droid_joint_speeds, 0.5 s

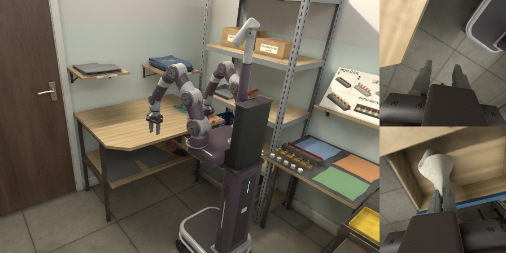R joints 2 25 18 111 -1 27 5, 410 -201 881, -2 -1 -100, -9 -100 1, 8. L joints 11 22 9 115 0 33 -80, 406 257 932, 1 0 -100, -93 -37 -1, 41. Torso joints 675. Base. Camera -954 1106 1744, 69 -58 -43, -62 -78 6

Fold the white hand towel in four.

[-0.27, -0.23, -0.13, 0.04, 0.00, 0.29, 0.58, 0.95, 0.07, 0.03, -0.02, -0.07, -0.02, 0.06, 0.22, 0.56, 0.000, 0.000, 0.000, 0.000]
